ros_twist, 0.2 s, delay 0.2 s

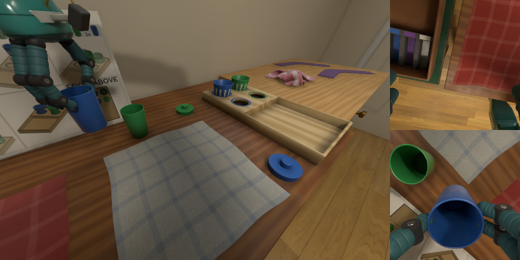R 511 -75 154, 1 1 -100, -64 76 0, 50, tips 0 -34 145, 12 33 147, -12 33 147. L 338 361 218, 0 0 -100, 0 -100 0, 126, tips 0 75 145, 12 -74 147, -12 -74 147. Base. Head -45 38. Camera 168 -61 261, 56 -56 -62, -71 -71 0

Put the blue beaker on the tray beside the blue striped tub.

right_twist: {linear: {x: -0.069, y: -0.221, z: 0.014}, angular: {x: 0.00, y: 0.00, z: 0.00}}
right_gripper: {position: 0.035}
right_thumb: {thumb_x: 0.000, thumb_y: 0.000, thumb_z: 0.000}
right_index: {index_x: 0.000, index_y: 0.000, index_z: 0.000}
right_middle: {middle_x: 0.000, middle_y: 0.000, middle_z: 0.000}
left_twist: {linear: {x: 0.000, y: 0.000, z: 0.000}, angular: {x: 0.00, y: 0.00, z: 0.00}}
left_gripper: {position: 0.126}
left_thumb: {thumb_x: 0.000, thumb_y: 0.000, thumb_z: 0.000}
left_index: {index_x: 0.000, index_y: 0.000, index_z: 0.000}
left_middle: {middle_x: 0.000, middle_y: 0.000, middle_z: 0.000}
cmd_vel: {linear: {x: 0.000, y: 0.000}, angular: {z: 0.00}}
head: {pan: 0.00, tilt: 0.00}
